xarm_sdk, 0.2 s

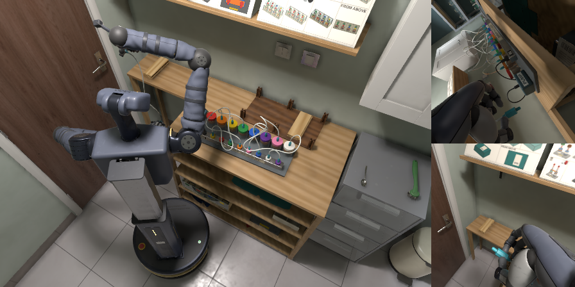R 428 31 1423, 19 38 -90, 89 -45 0, 1, tips 18 35 106, 19 57 107, 7 45 62, -10 43 56, -22 42 50. L 383 -41 982, 92 -37 -14, 37 93 -3, 10, tips 17 -29 106, 17 -65 108, 6 -43 74, -10 -40 66, -22 -39 60. Base. Camera -661 -315 2204, 58 -2 -81, -7 -100 -3
right.set_servo_cartesian([427.9, 31.5, 1422.6, -179.9, -25.4, 63.1])
right.set_gripper_position(10)
right.move_thumb(18.1, 34.9, 105.7)
right.move_index(18.6, 57.0, 107.3)
right.move_middle(6.5, 45.1, 62.3)
right.move_ring(-10.2, 43.4, 55.7)
right.move_little(-22.0, 42.1, 50.4)
left.set_servo_cartesian([383.1, -41.5, 981.7, -167.9, 81.7, 170.1])
left.set_gripper_position(90)
left.move_thumb(17.4, -29.0, 105.9)
left.move_index(17.5, -64.9, 107.9)
left.move_middle(6.3, -43.5, 74.1)
left.move_ring(-10.0, -40.1, 66.0)
left.move_little(-21.6, -38.8, 59.8)
base.move(0.0, 0.0, 0.0)

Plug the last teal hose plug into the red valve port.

right.set_servo_cartesian([427.5, 31.7, 1422.9, -179.9, -25.4, 63.1])
right.set_gripper_position(2)
right.move_thumb(20.8, 50.2, 98.3)
right.move_index(22.5, 40.0, 94.4)
right.move_middle(6.6, 44.3, 62.9)
right.move_ring(-10.3, 43.6, 55.6)
right.move_little(-21.6, 42.1, 50.3)
left.set_servo_cartesian([394.4, -45.7, 979.5, -166.5, 81.3, 171.6])
left.set_gripper_position(93)
left.move_thumb(17.4, -28.8, 106.0)
left.move_index(17.1, -65.2, 108.0)
left.move_middle(6.5, -43.5, 73.4)
left.move_ring(-10.0, -40.1, 65.9)
left.move_little(-21.0, -38.7, 59.1)
